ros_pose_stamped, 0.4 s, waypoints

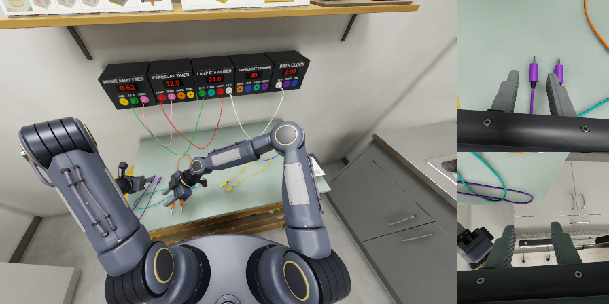R 309 260 129, -31 72 -61, -92 -40 0, 42. L 447 423 55, 67 -14 -73, -20 -98 0, 33. Base. Head 0 50. Camera 50 2 740, 64 0 -77, 0 -100 0
right_pose: {position: {x: 0.3093, y: 0.2602, z: 0.1288}, orientation: {x: -0.751, y: 0.494, z: 0.367, w: 0.241}}
right_gripper: {position: 0.0421}
left_pose: {position: {x: 0.4470, y: 0.4227, z: 0.0554}, orientation: {x: 0.925, y: -0.094, z: 0.365, w: 0.039}}
left_gripper: {position: 0.0331}
base: {forward: 0.0000, left: 0.0000, turn_left: 0.000}
head: {pan: 0.000, tilt: 0.871}

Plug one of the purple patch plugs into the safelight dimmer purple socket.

right_pose: {position: {x: 0.3093, y: 0.2601, z: 0.1288}, orientation: {x: -0.751, y: 0.494, z: 0.367, w: 0.240}}
left_pose: {position: {x: 0.4669, y: 0.4159, z: 0.0163}, orientation: {x: 0.926, y: -0.090, z: 0.364, w: 0.034}}
left_gripper: {position: 0.0302}
